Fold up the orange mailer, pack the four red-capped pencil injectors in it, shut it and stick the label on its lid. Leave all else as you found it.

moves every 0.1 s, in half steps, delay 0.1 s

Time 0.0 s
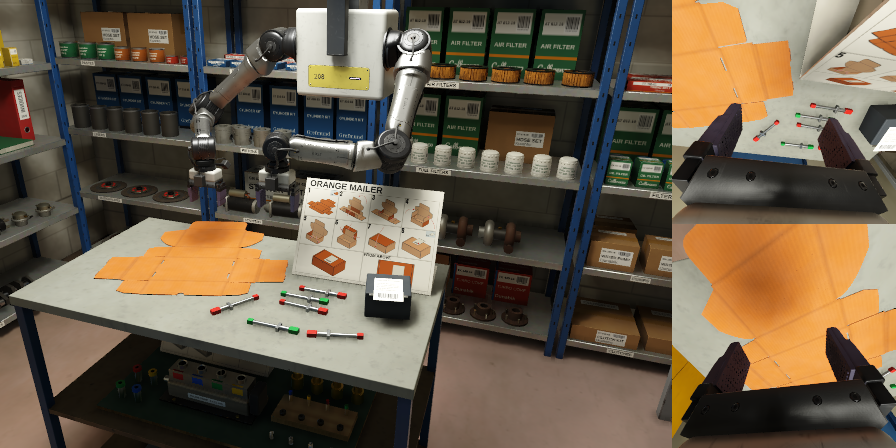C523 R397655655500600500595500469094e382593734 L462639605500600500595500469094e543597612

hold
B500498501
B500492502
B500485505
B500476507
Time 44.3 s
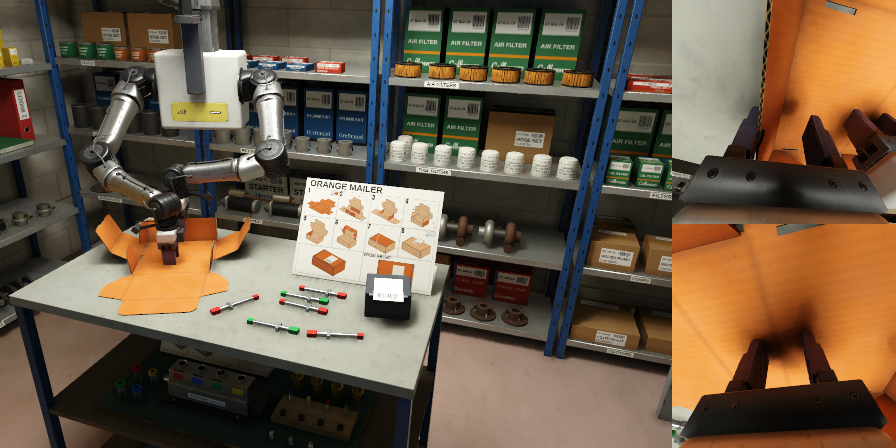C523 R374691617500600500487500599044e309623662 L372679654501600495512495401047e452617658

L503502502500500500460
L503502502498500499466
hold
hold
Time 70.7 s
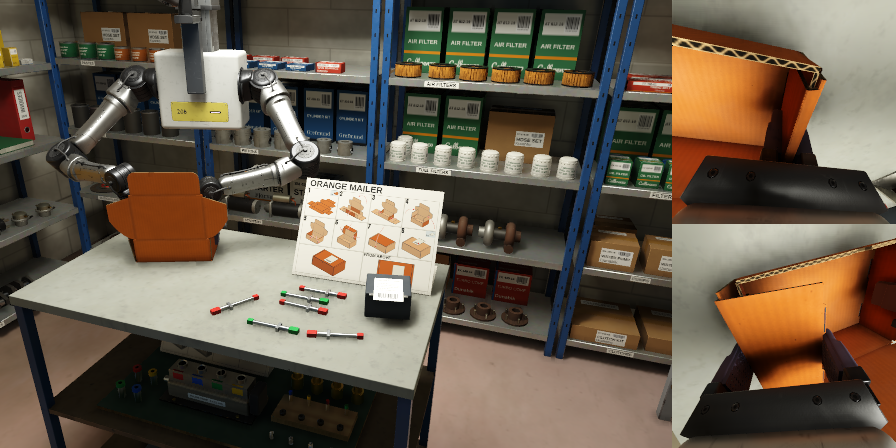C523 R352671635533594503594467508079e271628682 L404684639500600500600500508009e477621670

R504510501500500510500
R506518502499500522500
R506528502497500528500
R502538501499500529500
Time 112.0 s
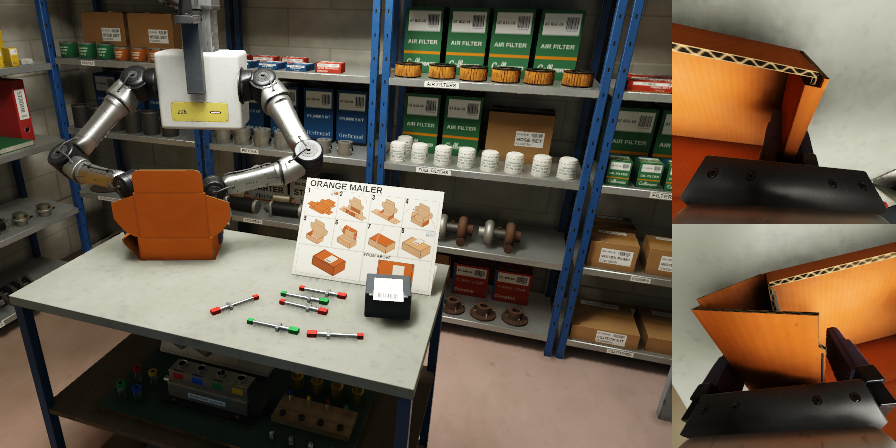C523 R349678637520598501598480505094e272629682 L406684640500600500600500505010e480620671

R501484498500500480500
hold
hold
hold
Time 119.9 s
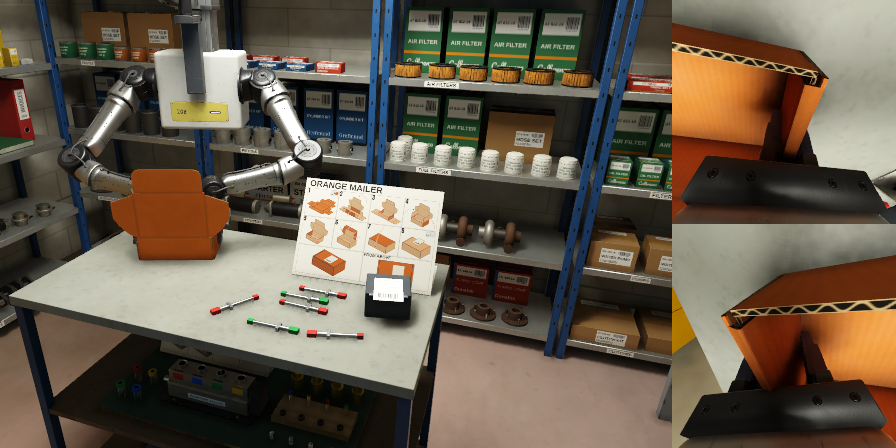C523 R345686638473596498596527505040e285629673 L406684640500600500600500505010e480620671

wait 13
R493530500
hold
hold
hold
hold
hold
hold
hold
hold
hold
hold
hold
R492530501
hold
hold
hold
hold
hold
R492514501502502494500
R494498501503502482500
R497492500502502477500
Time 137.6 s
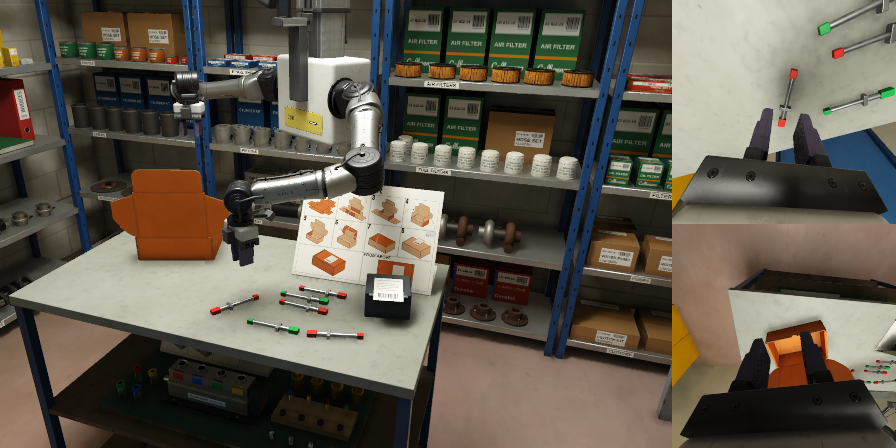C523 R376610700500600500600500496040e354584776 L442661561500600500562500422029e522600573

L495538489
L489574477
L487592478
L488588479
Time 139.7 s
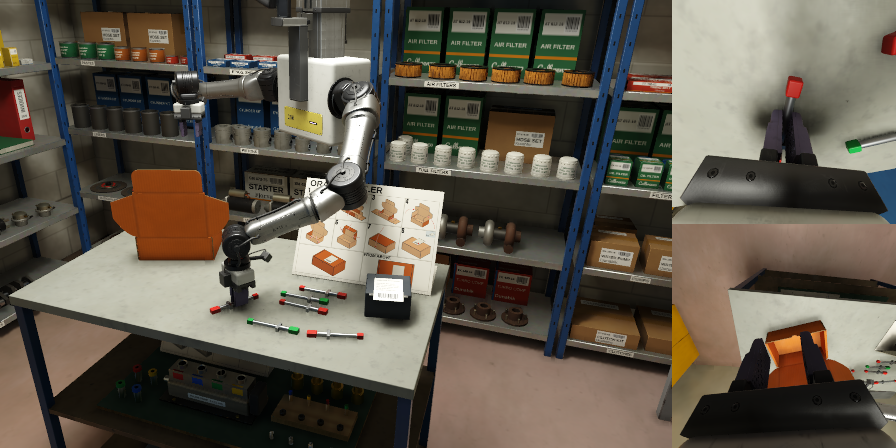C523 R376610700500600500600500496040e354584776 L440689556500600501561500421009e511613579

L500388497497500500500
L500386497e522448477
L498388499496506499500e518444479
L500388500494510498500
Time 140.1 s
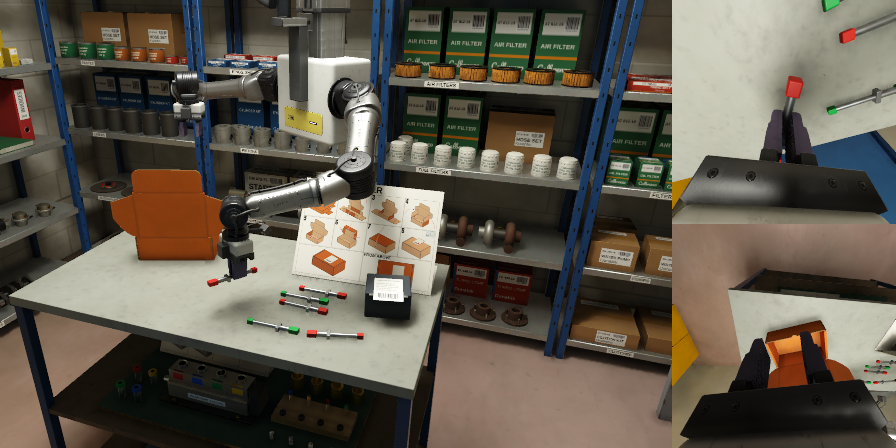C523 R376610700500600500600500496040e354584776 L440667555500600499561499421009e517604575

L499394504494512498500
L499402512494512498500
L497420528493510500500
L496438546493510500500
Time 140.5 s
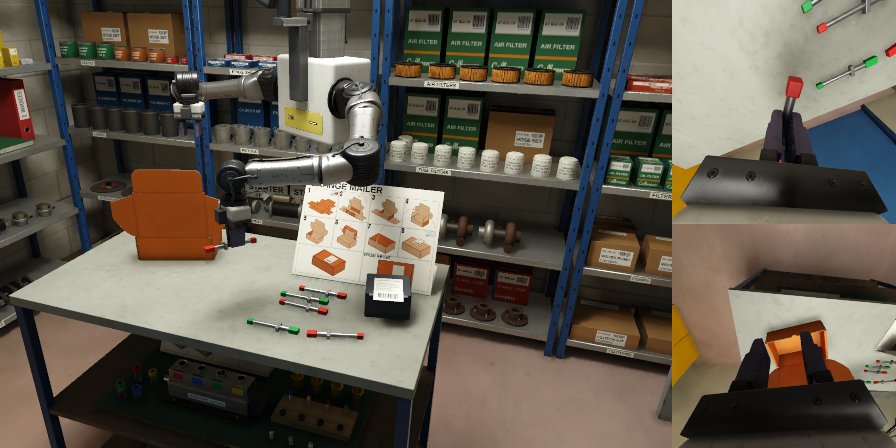C523 R376610700500600500600500496040e354584776 L439645557500600494554494416009e520594571

L495458568494512498500
L493474584492512497500
L491488597492510497500e483498500
L489496606494510498500e472502502
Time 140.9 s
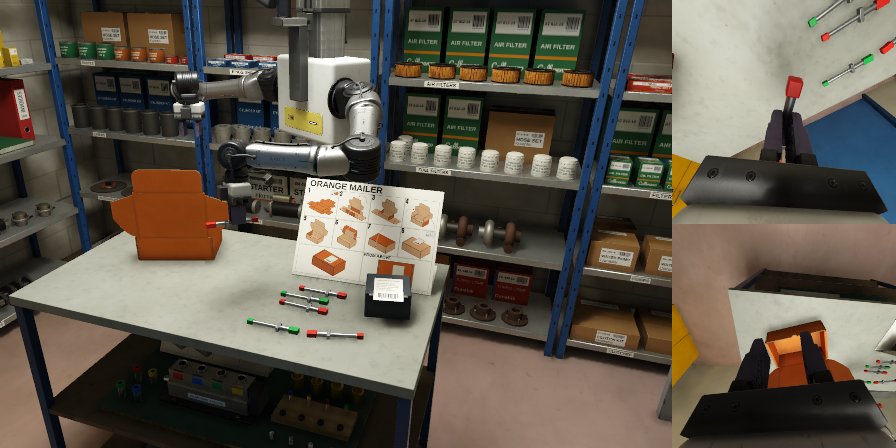C523 R376610700500600500600500496040e354584776 L438637572501599488547489412009e520591571

L490500609494510498500e462508504
L490502609494510498500e455512507
L490502609494512498500
L490500609494512498500
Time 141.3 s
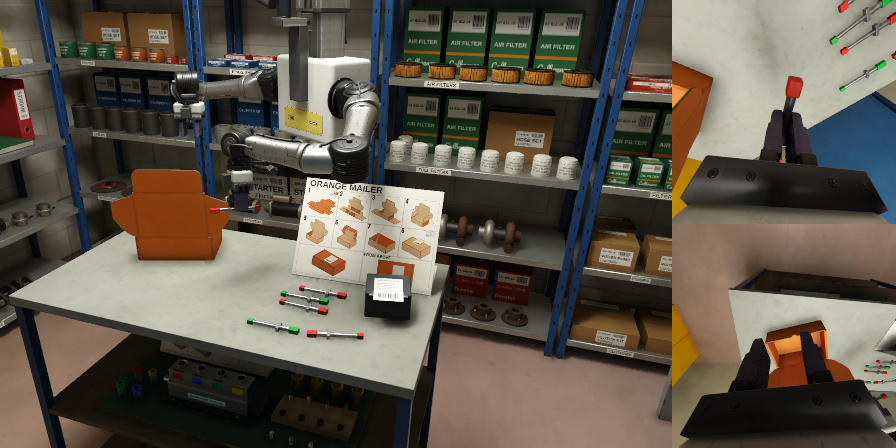C523 R376610700500600500600500496040e354584776 L436637595501598483540484410009e513592572

L490500609492510497500e429512515
L487500609492510497500e414484516
L484502603494512498500e406462520
L480504592495512496500e405458525
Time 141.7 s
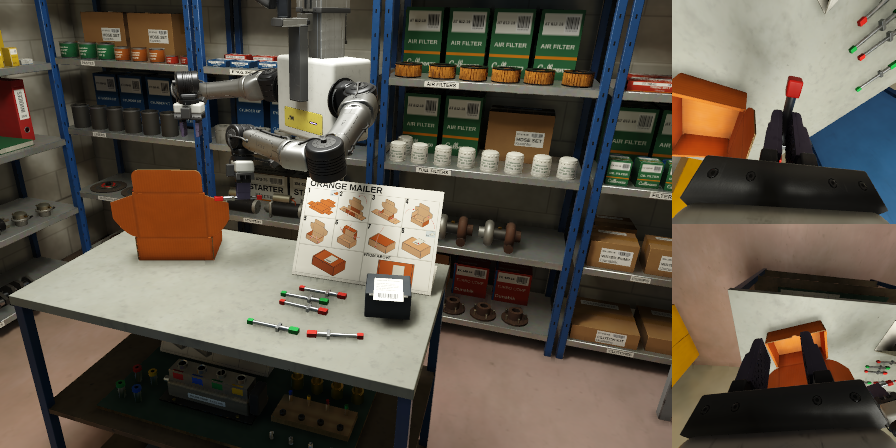C523 R376610700500600500600500496040e354584776 L434637619501597477532478408009e497593575

L468510574495510496500e409470533
L453518555492510497500e418490537
L436528530492510497500e429504540
L425536512494512495500
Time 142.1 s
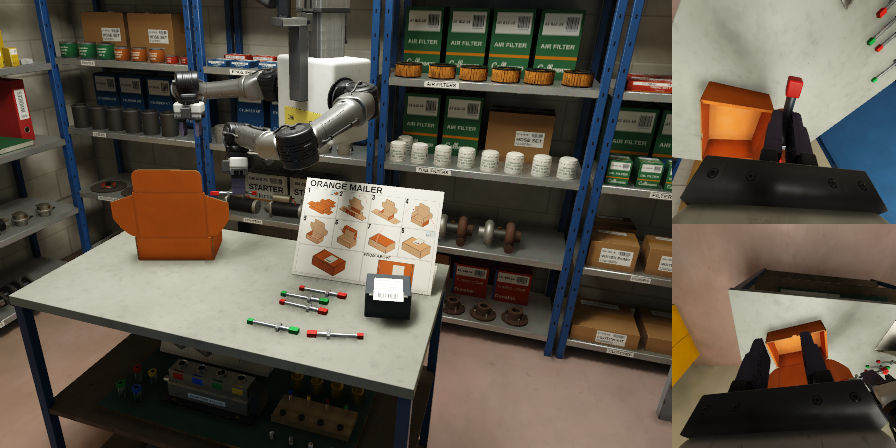C523 R376610700500600500600500496040e354584776 L426640633501596472524472407009e478587581

L413540493494512495500
L406542483494510498500
L402546478494510498500
L402548475492512497500
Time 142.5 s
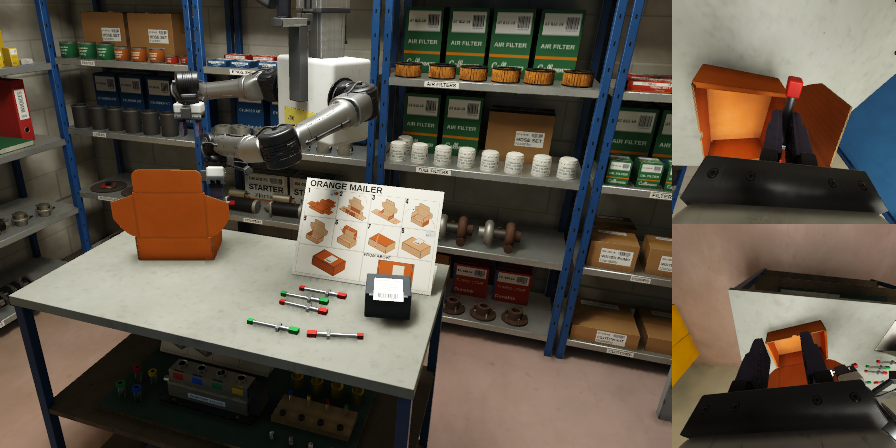C523 R376610700500600500600500496040e354584776 L405650631502594467515467407009e463591592

L402546475492512497500
L402546475492510497500
L407550479492510497500
L417556481494510498500
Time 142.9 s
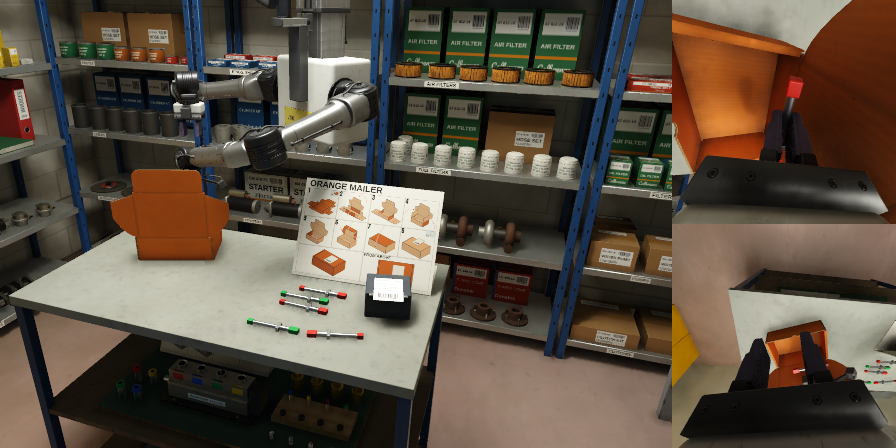C523 R376610700500600500600500496040e354584776 L387659627503592462508462408009e455594602

L443570486496508499500
L470584490
L489594495
L497594498
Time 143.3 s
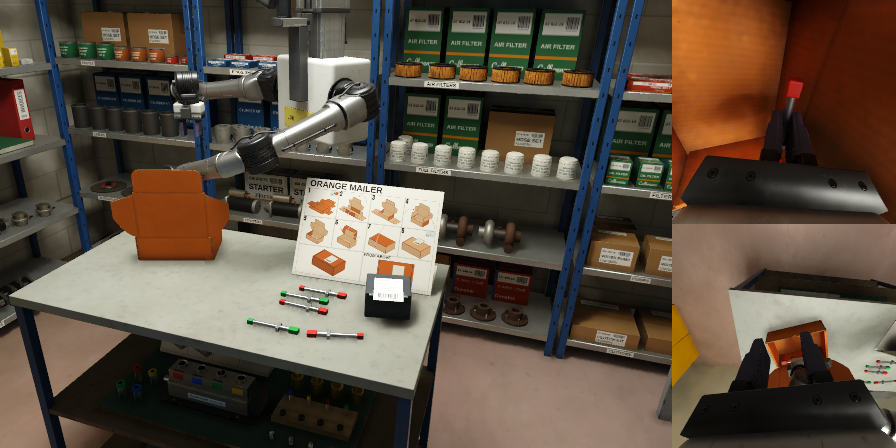C523 R376610700500600500600500496040e354584776 L376674624502591459504459409009e447602615

L501574498
L501548498
L500522497
hold
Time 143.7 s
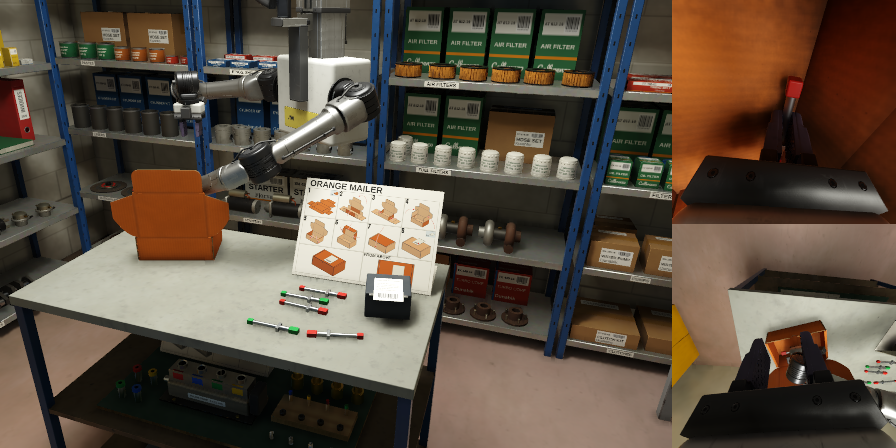C523 R376610700500600500600500496040e354584776 L376688624502591459503459409009e447611623

hold
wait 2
L500500500500500500508
hold
hold
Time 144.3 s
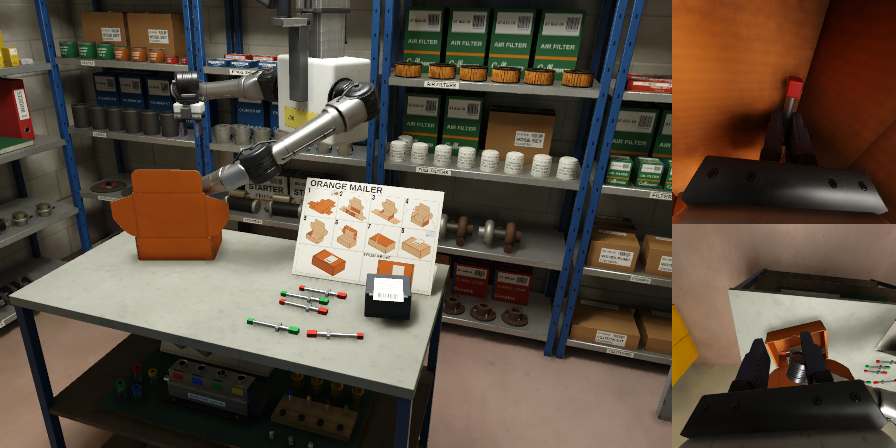C523 R376610700500600500600500496040e354584776 L376688624502591459503459409009e447611624

hold
L500494503503500502500
L500466520519500501500
L498432536534500500500e511464451
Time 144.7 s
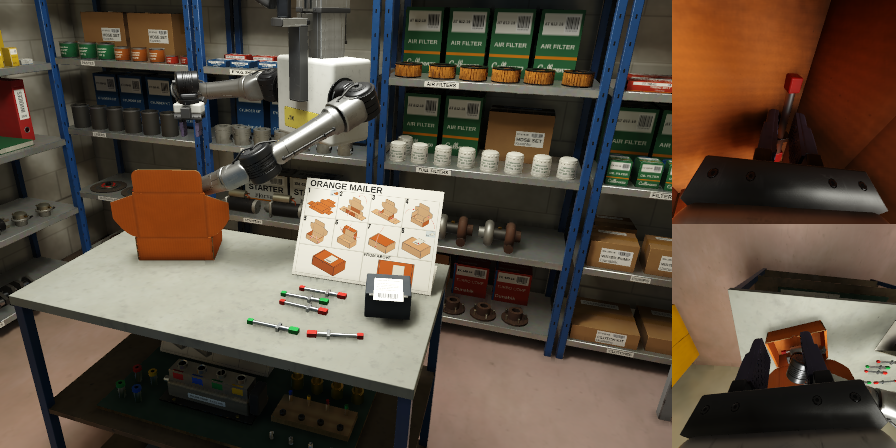C523 R376610700500600500600500496040e354584776 L376687625501592461504461408017e447611623

L497412552543500502500e512460447
L501410560543500502500e517470453
L519416556539502501500e524478451
L539424541529502501500e534480443
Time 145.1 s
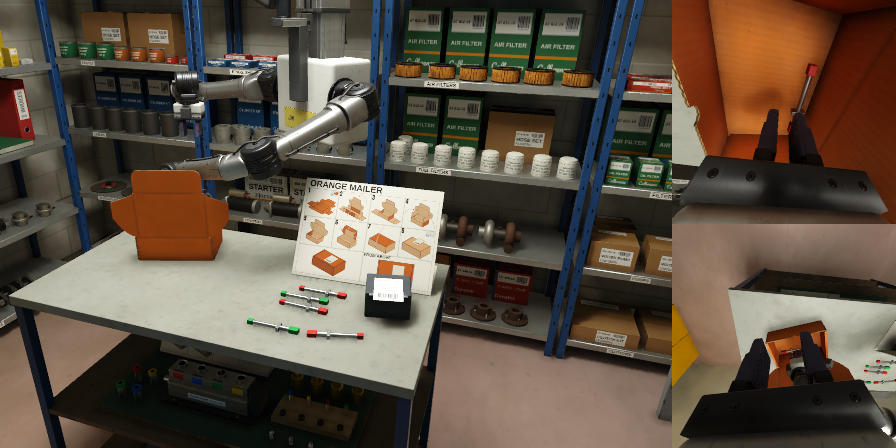C523 R376610700500600500600500496040e354585776 L376669636500599490504490401017e450605613

L569438521516504499500e550482432
L591448507507506498500
L601456497501508498500
L602460493501508498500
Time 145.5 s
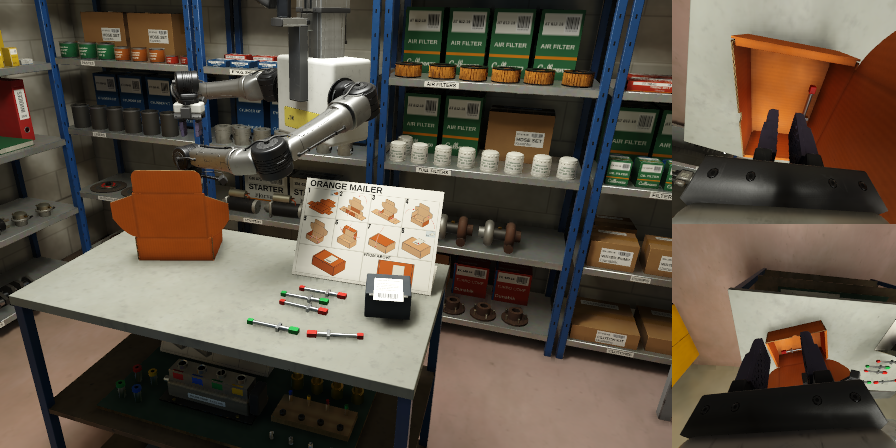C523 R376610700500600500600500496040e354584776 L391657640499600500500500400017e459601600

L602468486501508498500
L604474477501508498500
L602482468501508498500
L601488460501506498500e588484448
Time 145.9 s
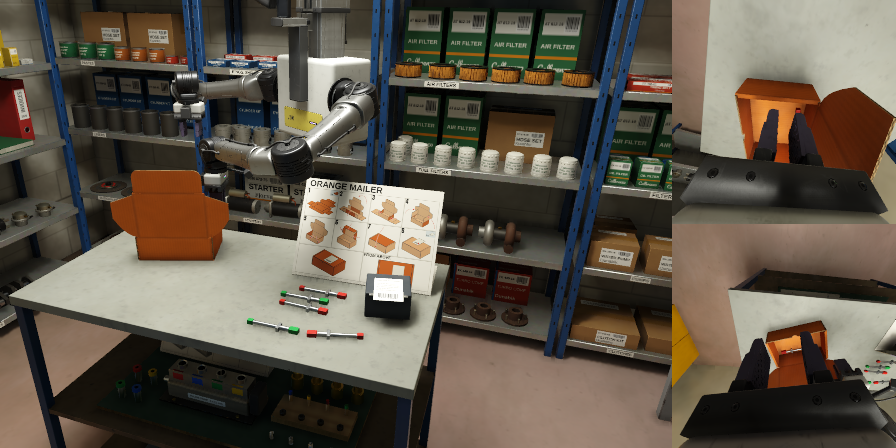C523 R376610700500600500600500496040e354584776 L413650636499600500494500400017e475598586

L601496453500506497500e595482451
L602500448498508499500
L601502447500508500500
L599502449501508498500
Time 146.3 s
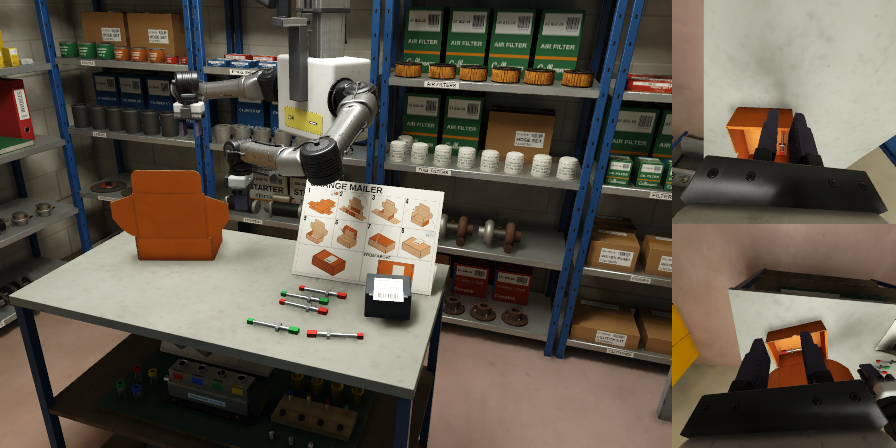C523 R376610700500600500600500496040e354584776 L436649624499600500489500401017e501595574

L598500448501508498500
L598500448500506500500
L599500449498506499500
L599500449500508497500e622470500
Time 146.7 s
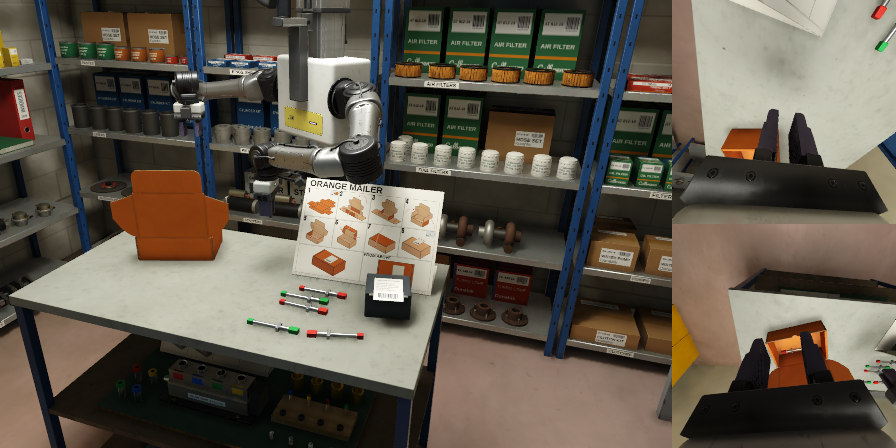C523 R376610700500600500600500496040e354584776 L455649615499600500484500401017e520592571

L596502446501508498500e622468510
L595502445500506500500e625470519
L593506444500506500500e619468527
L587512439500508500500
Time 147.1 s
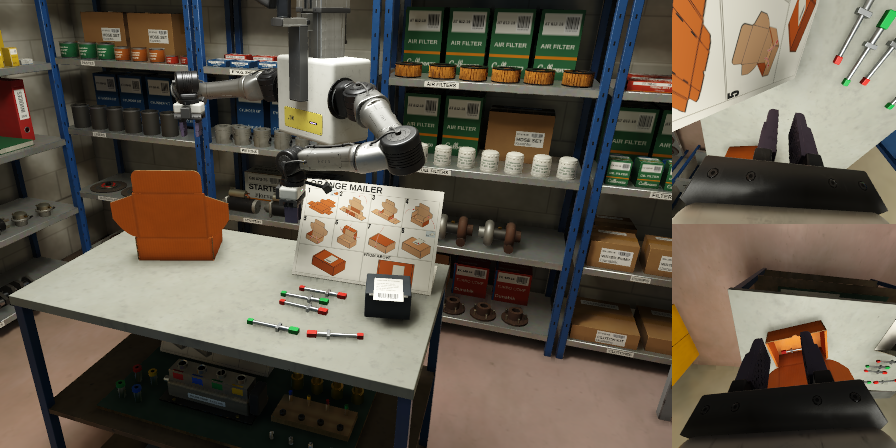C523 R376610700500600500600500496040e354584776 L475649603500600500479500402017e546586573

L580518432500508500500
L573524427498506499500
L570530422498506499500
L563536417500508500500
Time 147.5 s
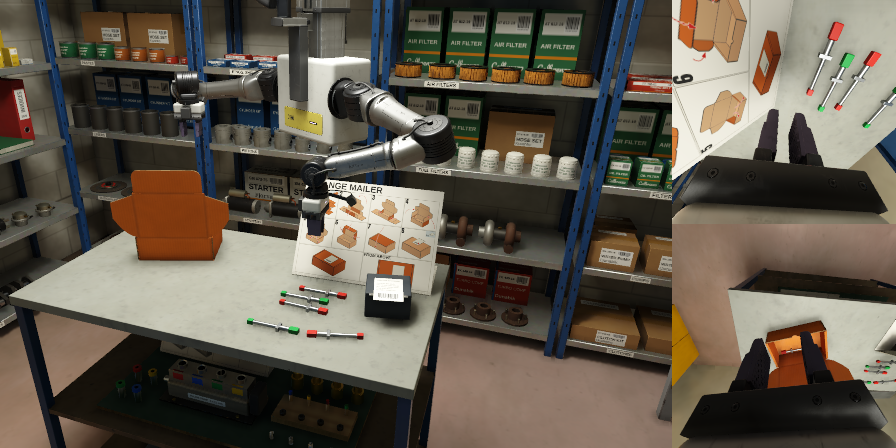C523 R376610700500600500600500496040e354584776 L493654587500600500473500404017e570579582

L560538415500508500500
L555536421498506499500
L534522450498504499500
L510508483
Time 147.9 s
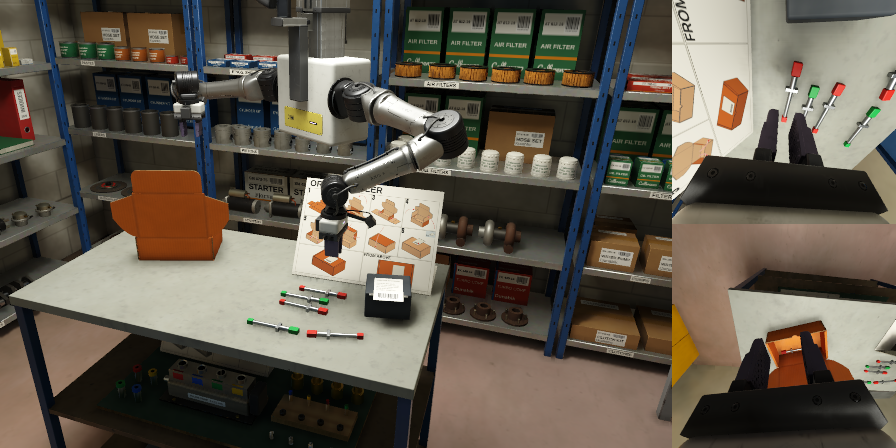C523 R376610700500600500600500496040e354584776 L504661571500600500469500405017e576578585

hold
hold
L476534502500500500511
L452570502
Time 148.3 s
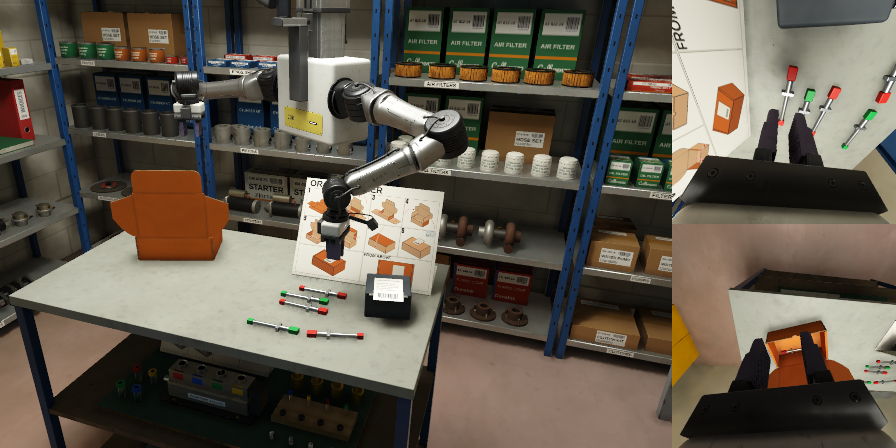C523 R376610700500600500600500496040e354584776 L504662571500600500469500405017e576578585

L442586502
L449584502e428542470
L469584502
L483578500
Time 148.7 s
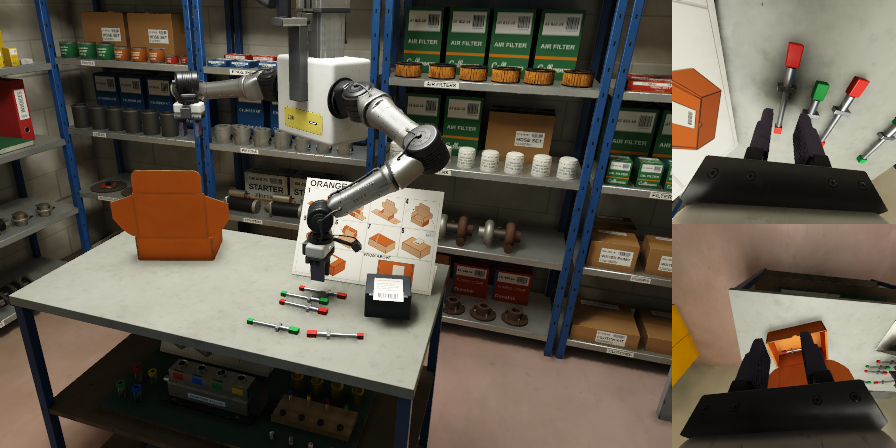C523 R376610700500600500600500496040e354584776 L493680571500600500468500405028e562587579

L497558500
L500530500
L500510497
hold
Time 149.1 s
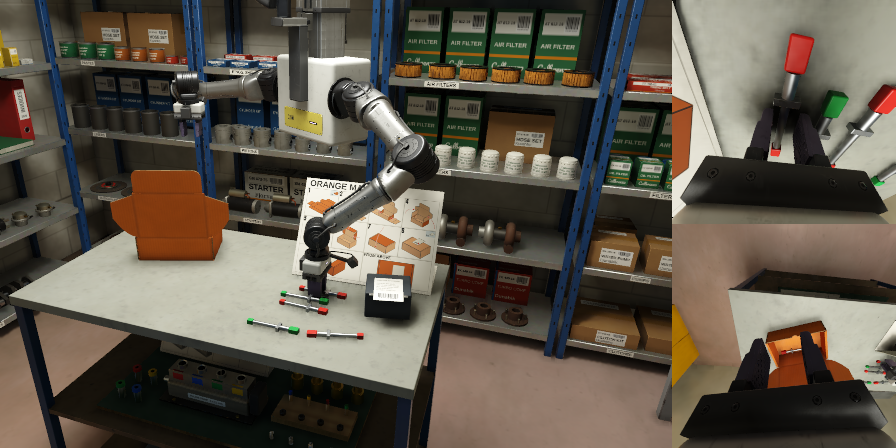C523 R376610700500600500600500496040e354584776 L492691571500600500468500405028e555593577

L500500500
hold
L502500501500500500479
hold
L500500500
hold
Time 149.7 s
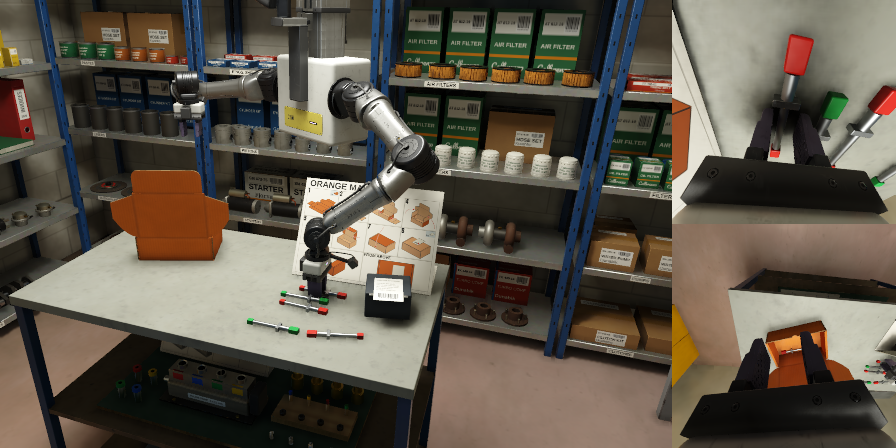C523 R376610700500600500600500496040e354584776 L492691571500600500468500405026e555593577

hold
hold
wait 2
L500492500500502500497
L500452500
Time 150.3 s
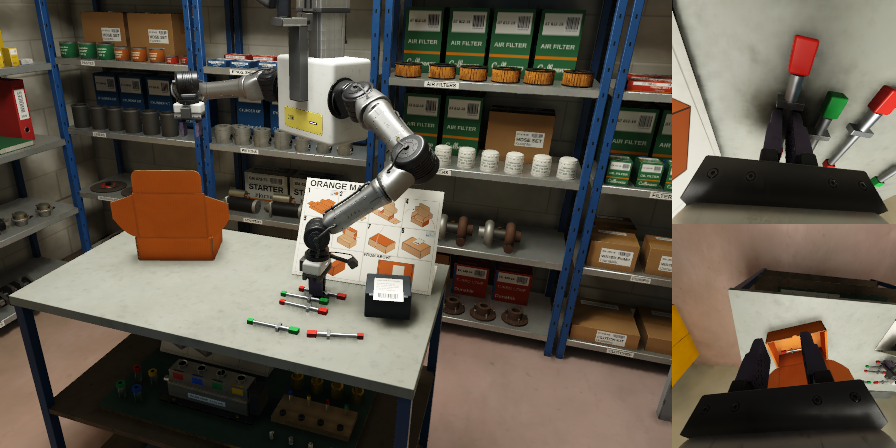C523 R376610700500600500600500496040e354584776 L492691571500600500468500405009e555593577

L500408500500500500500
L501384498500498500500
L500384500498498499500
L494392505497496500500
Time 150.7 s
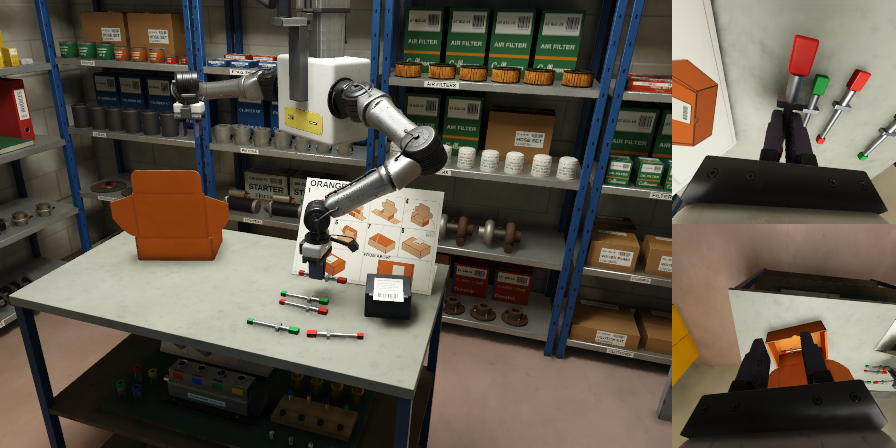C523 R376610700500600500600500496040e354584776 L492672571500600500468500405009e564584579

L485404514497494500500
L466430532496492499500
L448456551496492499500e464496481
L432480566496494499500
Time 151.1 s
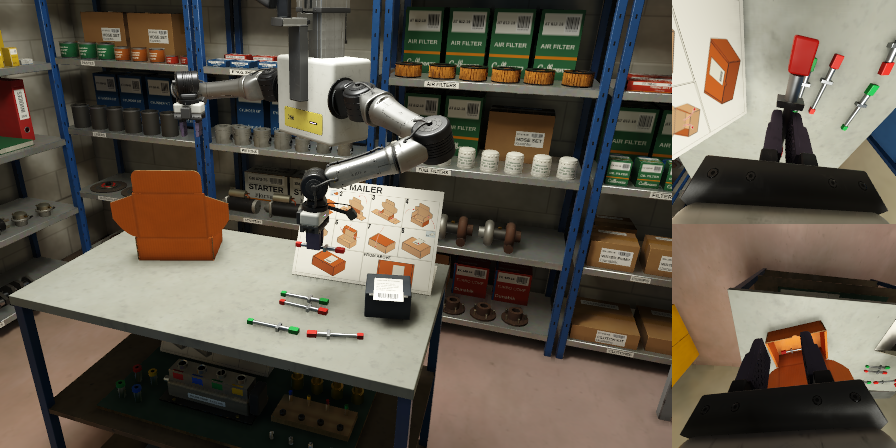C523 R376610700500600500600500496040e354584776 L489655575500600497472497404009e565581580

L424492573494494501500
L421498581496492502500
L419500584497492500500
L418500581496494499500
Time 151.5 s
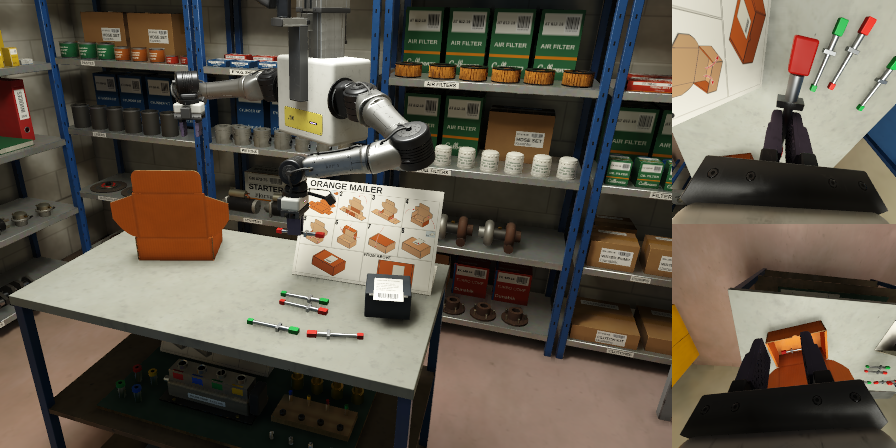C523 R376610700500600500600500496040e354584776 L473652590500600493477493403009e550584574

L418500581494494501500e378530487
L420500583496492502500e378526495
L420500583496492502500e373526504
L418498581494494501500
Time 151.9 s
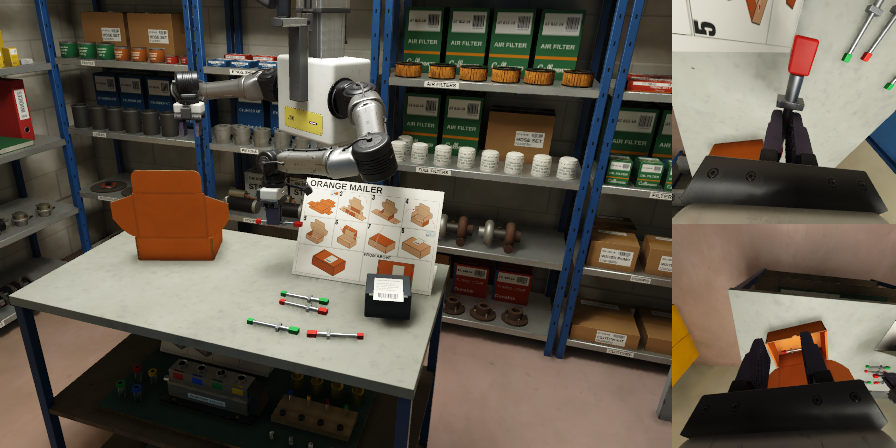C523 R376610700500600500600500496040e354584776 L454652610500599489483490402009e518592571

L418498581496494499500
L418500581497492500500
L419502577496492502500
L416504565494494501500
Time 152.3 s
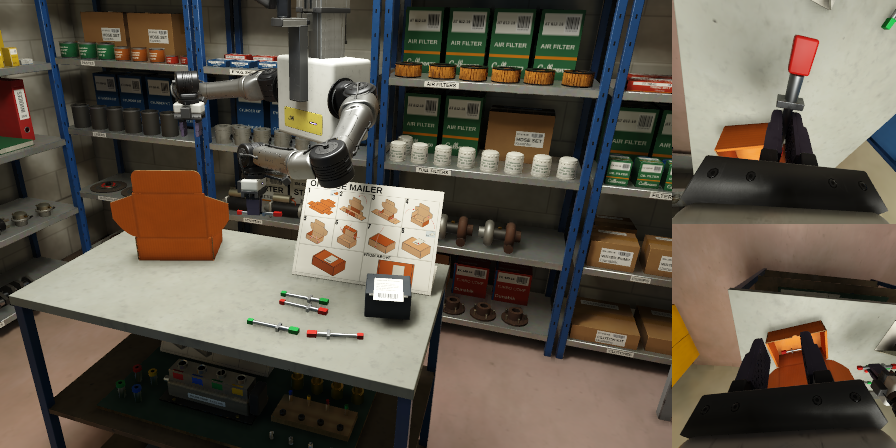C523 R376610700500600500600500496040e354584776 L437652627500599486489486402009e492598578

L411508551494494501500e396508550
L404512534496494502500
L399516516496494502500
L397522499496494502500
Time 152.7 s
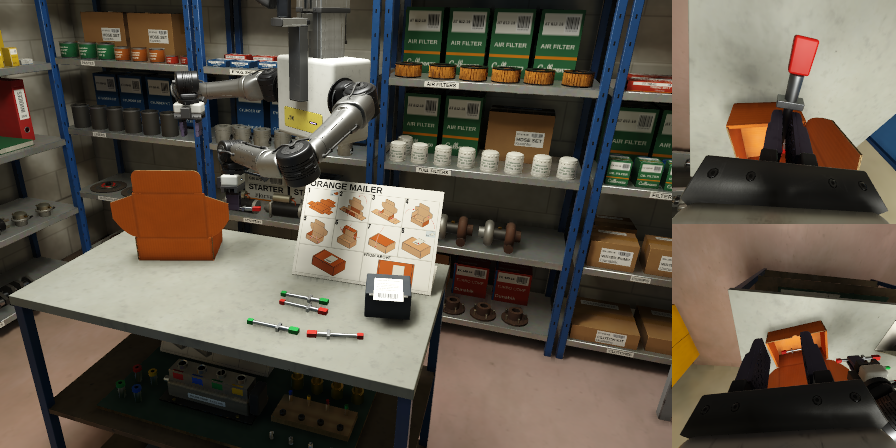C523 R376610700500600500600500496040e354584776 L420654636500598483493483402009e476600586

L392526488494492501500
L389526478494492501500
L391526477495494504500
L393530476495494504500
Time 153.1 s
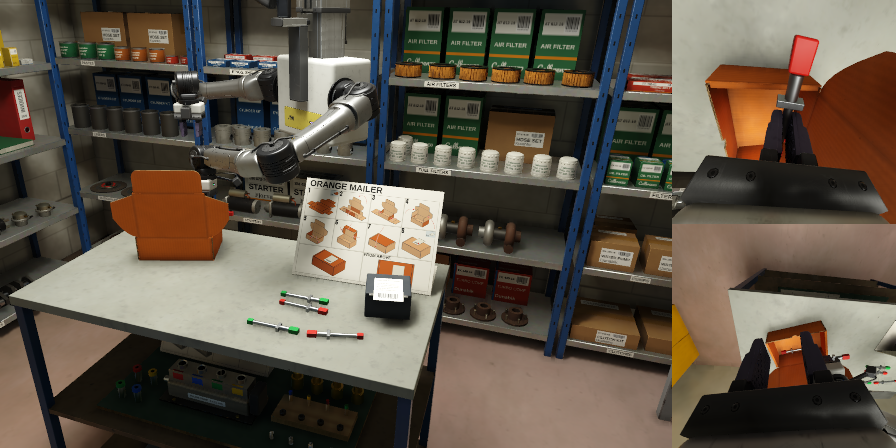C523 R376610700500600500600500496040e354584776 L394660634501598479499479402009e459602600

L404538479495494504500
L432558485496496502500
L463580490e475528554
L486596495
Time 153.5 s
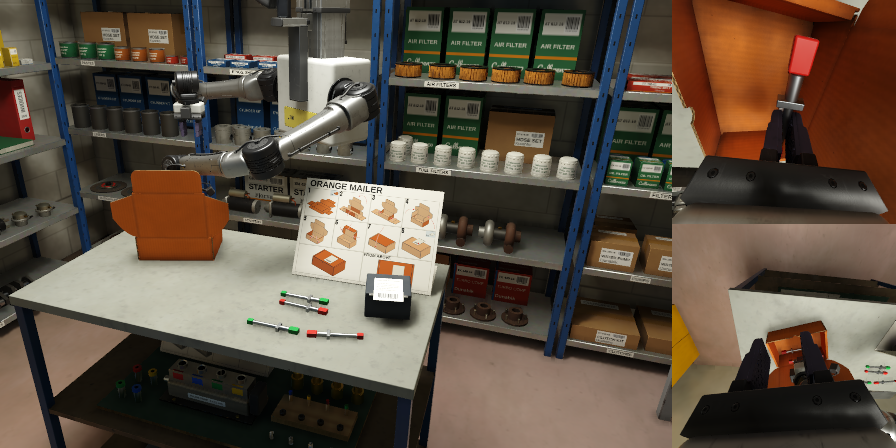C523 R375610700500600500600500496040e354584776 L378667632501597476503476403009e451604612

L496596495
L501576496
L502548497
L501522496
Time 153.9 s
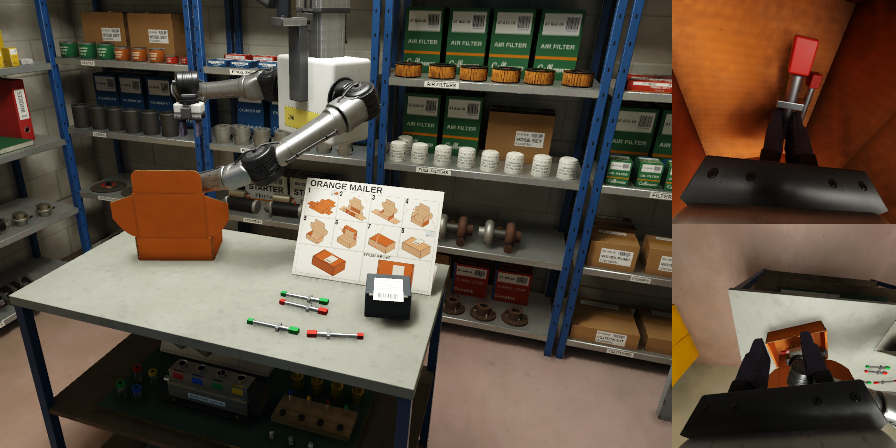C523 R376610700500600500600500496040e354584776 L376686631501597476503476403009e449612621

hold
hold
hold
hold
L500500500500500500508
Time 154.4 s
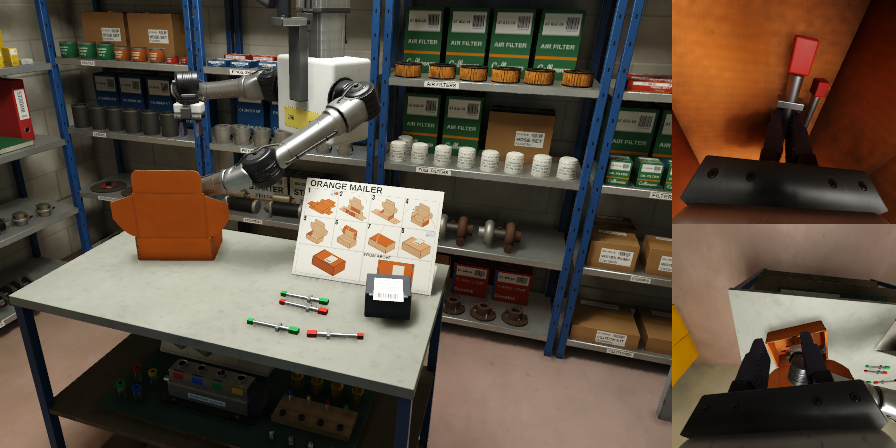C523 R376610700500600500600500496040e354584776 L376689631501597476503476403009e449614622

hold
hold
hold
L499492502
L499462512510500500500
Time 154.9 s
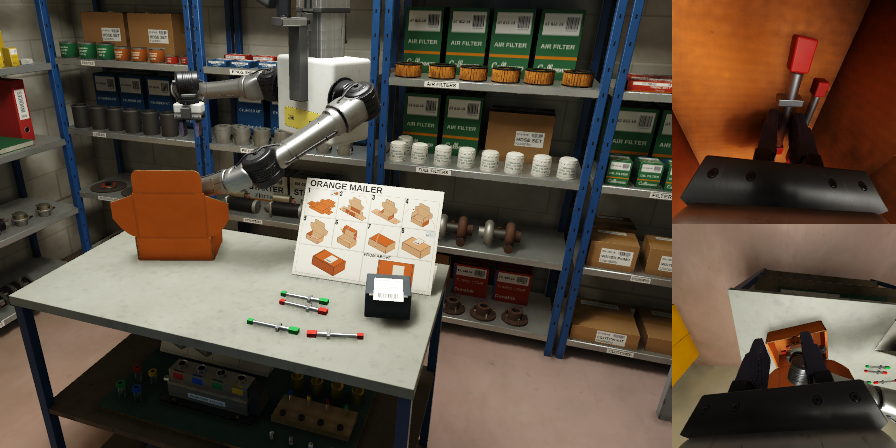C523 R376610700500600500600500496040e354584776 L376689631501597476503476403017e449614622

L501426523522500501500
L502404531529500501500e512462447
L507402535529500501500
L530416530523502499500
